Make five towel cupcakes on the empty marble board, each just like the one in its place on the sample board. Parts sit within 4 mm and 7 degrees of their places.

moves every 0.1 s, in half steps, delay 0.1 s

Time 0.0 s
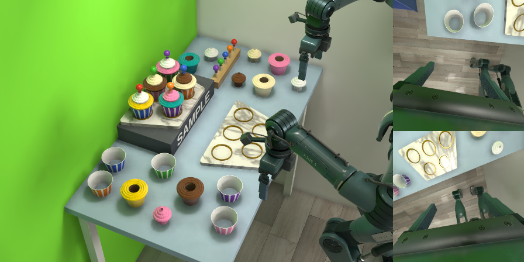C546 R584771575500600500555500584110e641727623 L547786476499600500554500584110e601745425

hold
B501501501
B505505502
B510510503
B515516505
B520521507
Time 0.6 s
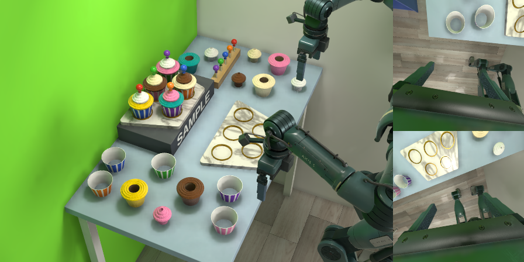C546 R581771574500600500554500584110e637727622 L545786475499600500554501584110e599745424

B524524509
B527527510
B530531511
B532534512
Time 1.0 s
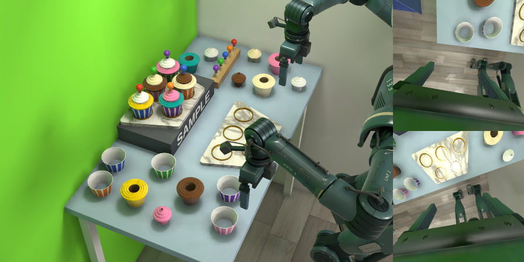C546 R565771569500600500552500585110e621727618 L532786468499600500552501586110e587745419

B534535513
B535536513
B536537513
B535537513
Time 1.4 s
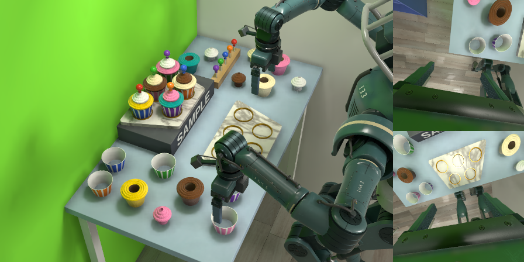C546 R543771559500600500549500587110e597727611 L514786458499600500548500588110e571745411

B534535512
B532533512
B530530511
B526527510
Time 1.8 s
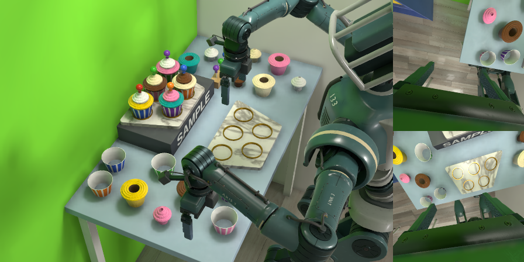C546 R521771549500600500545500589110e573727602 L495786446499600500545500589110e554745401

B523524508
B519520507
B515515506
B510510504
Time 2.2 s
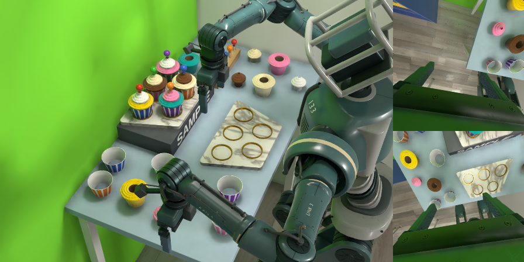C546 R506771541500600500543500590110e556727596 L483786438499600500543500590110e543745395

B505505501
hold
hold
hold
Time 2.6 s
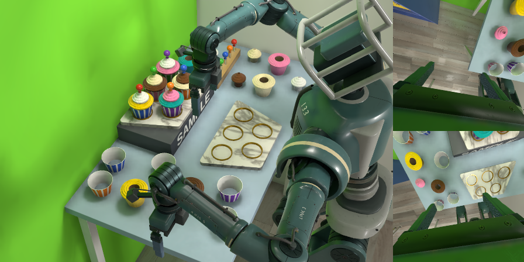C546 R502771539500600500543500590110e552727594 L480786436499600500542500591110e540745393

hold
hold
hold
L494504501504500501500
L483512503508500501500
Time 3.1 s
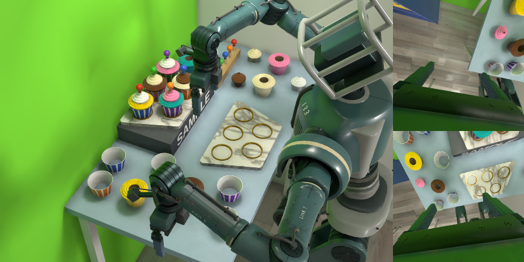C546 R502771539500600500543500591110e552727594 L480786436499600500542500591110e540745393

L474520508512500500500e484532500
L464528513516500500500e473548502
L455538517518500501500e469550505
L448544524520500501500e466552509
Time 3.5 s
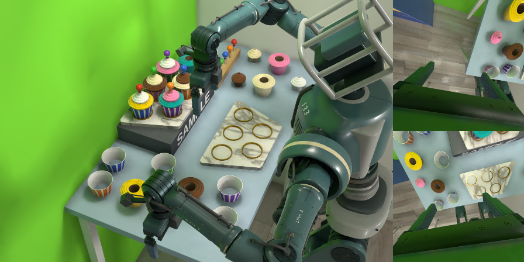C546 R502771539500600500543500590110e552727594 L475790437499600509542492590110e537752393

L440552535522502501500
L432558544524504502500e452564523
L428564558522504503500e446560534
L427566570520506503500e440554545
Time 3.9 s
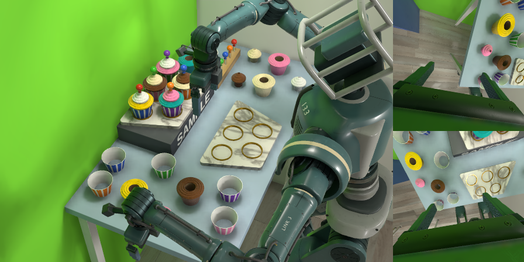C546 R502771539500600500543500591110e552727594 L461802445499597526543477587110e527765397

L426566584517510505500e434556559
L428562596513512506500e433546569
L433560607509516507500e431538580
L436552614504518511500e434526587
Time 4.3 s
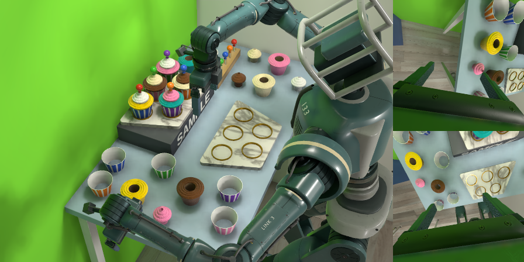C546 R502771539500600500543500590110e552727594 L445816462499592539550467580110e513777410

L439542618500518512500e439512592
L445530617496518514500e445504597
L450518612493518517500e451492596
L456508604491520519500e462482591
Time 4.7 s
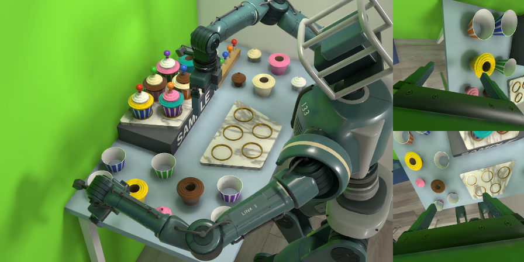C546 R502771539500600500543500590110e552727594 L432826488498592540563470572110e499781431

L461498595491518521500e469480584
L465492584489516521500e478482580
L469486572489516519500e485478573
L475482559491512517500e489476557
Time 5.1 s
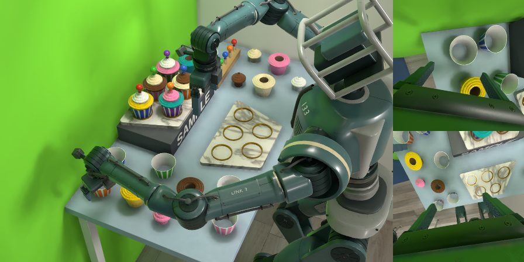C546 R502771539500600500543500590110e552727594 L423826509490594534576485564110e492777451

L479482547492510515500e495480548
L485484534494508513500e495484534
L490488523495506509500
L494494511
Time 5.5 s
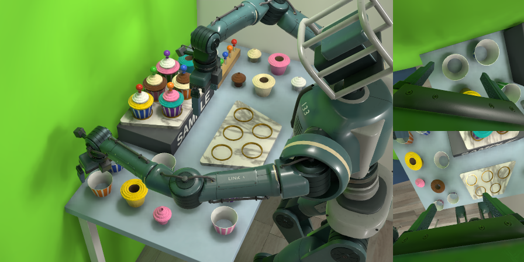C546 R502771539500600500543500591110e552727594 L419823520482594529582498558110e490772462

hold
hold
hold
R508506513500498500489
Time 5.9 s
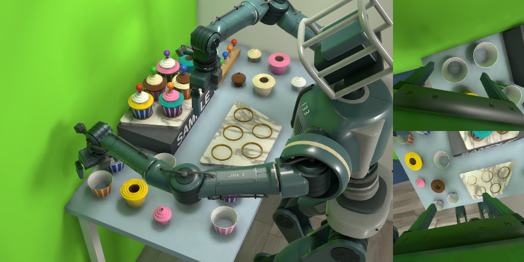C546 R502771539500600500543500591110e552727594 L418822521481594528582500557110e490771464

R517512531
R530522553500496500500
R540530571500492500500
R546534582500490500500e546518582
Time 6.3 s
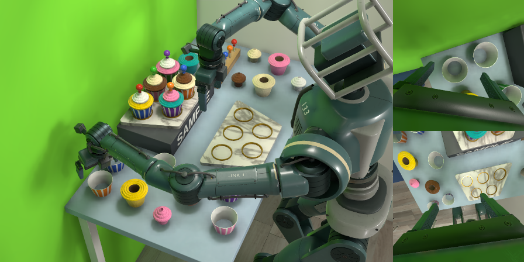C546 R507775548500600500540500592099e555728602 L418822521481594528582500557110e490771463

R547534586500488500500e554518581
R549536587500486500500
R550538585500486500500
R549540587502486498500
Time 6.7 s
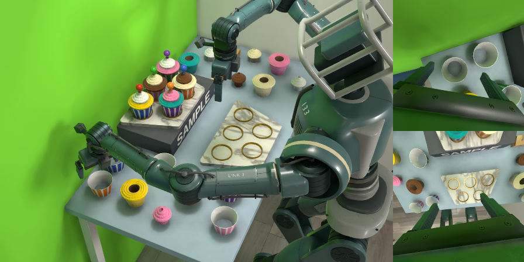C546 R518783566499600499531501595099e567733620 L418822521481594528582500557110e490771463

R547538586502484498500
R549538587500484498500e577528554
R550540585500484500500
R548540584502484500500
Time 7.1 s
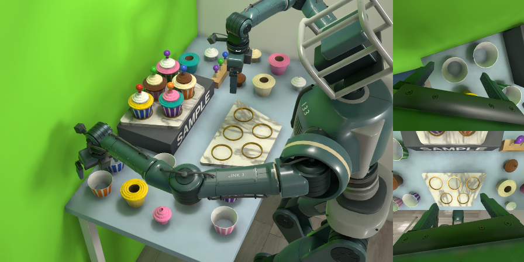C546 R529791585500600499519501598099e582741634 L418822521481594528582500557110e490771463

R548540584502484498500
R550542585500484498500
R550544585500484498500
R548544584502486500500
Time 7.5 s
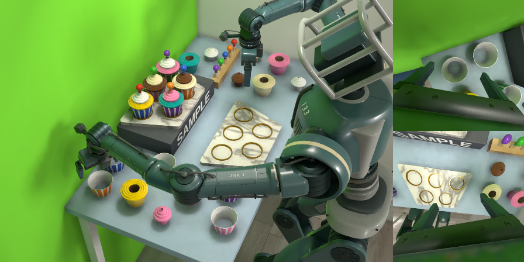C546 R540801604500600499507501600099e601749643 L418822521481594528582500557110e490771463

R546546582502488500500
R548548582500488498500
R548550580500488498500
R543552575500492500500
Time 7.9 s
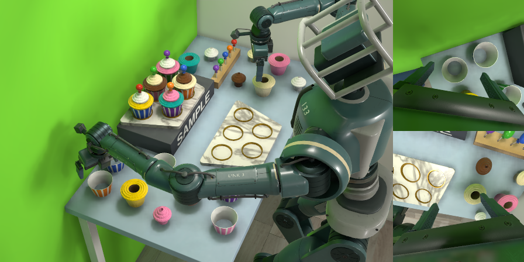C546 R551811622500600500497500600099e620757645 L418822521481594528582500557110e490771463

R538554567500494500500
R527550547
R514540526502496500500
R504526511
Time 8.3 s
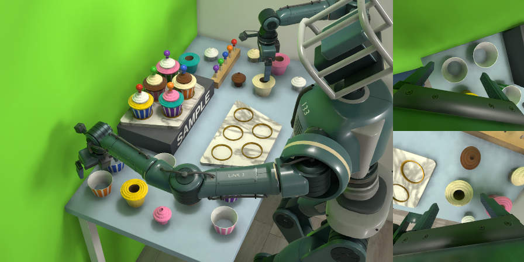C546 R558822634500600499492501600099e632762644 L418822521481594528582500557110e490771463

R502516502
hold
hold
R498500500
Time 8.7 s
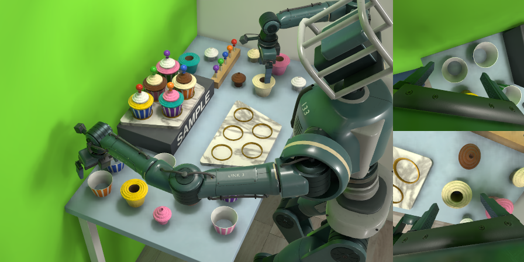C546 R558825635500600500491500600099e633762643 L418822521481594528582500557110e490771463

hold
L500502500500500500481
L499510496
L497522491
L497538491
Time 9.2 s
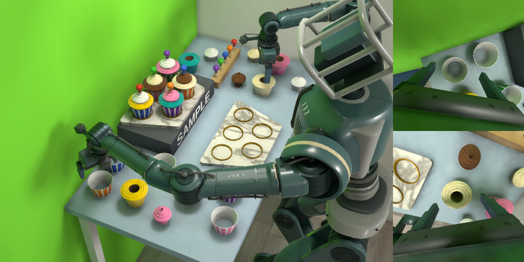C546 R558825635500600500491500600099e633762643 L418823521481594528582500557099e490772463

L499548496502498500500
L500550500
L500546500500500500500
L500534500
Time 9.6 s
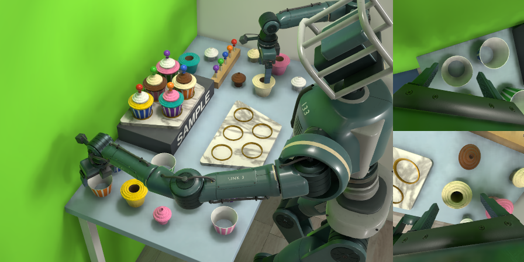C546 R558825635500600500491500600099e632762643 L417832520480594528582500558091e491777464

L500522500
hold
hold
L500500500
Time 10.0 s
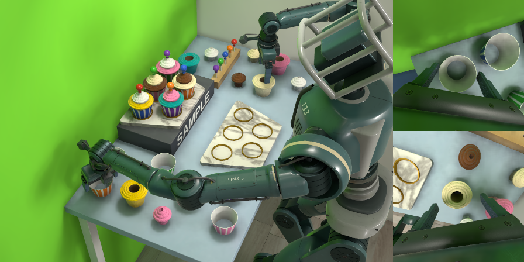C546 R558825635500600500491500600099e632762643 L417838520481594528582500557091e491779465

hold
L500500500500500500497
L500500500500500500496
hold
L500500500500500500497
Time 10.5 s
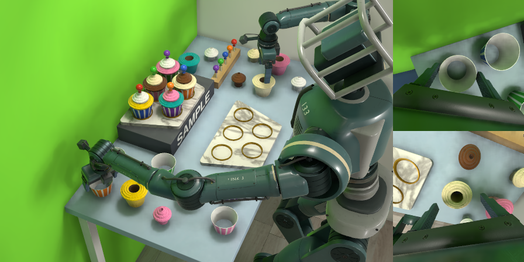C546 R558825635500600500491500600099e632762643 L417838520480594528582500557087e491779465

hold
L500500500500500500497
hold
L500500500500500500497
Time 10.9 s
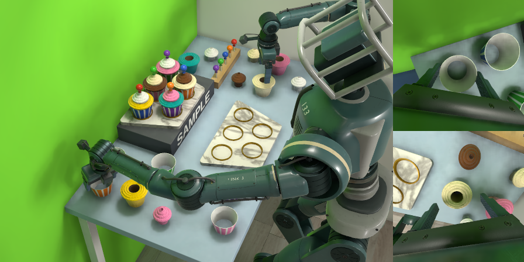C546 R558825635500600500491500600099e632762643 L417838520480594528582500557081e491779465

hold
hold
L500498500500500500497
R500494500 L500482500
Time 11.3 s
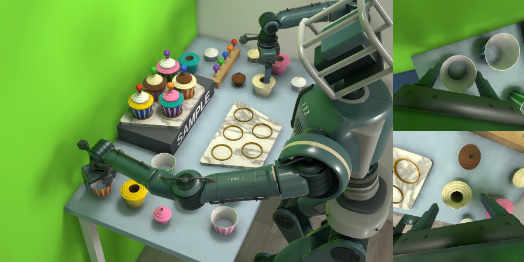C546 R558825635500600500491500600099e632762643 L417838520480594528582500557078e491779465

R500488500 L502462500
R502480500 L513440506
R502476500 L530426513500502500497e496462463
R500488500 L555426525500506500496e496466459
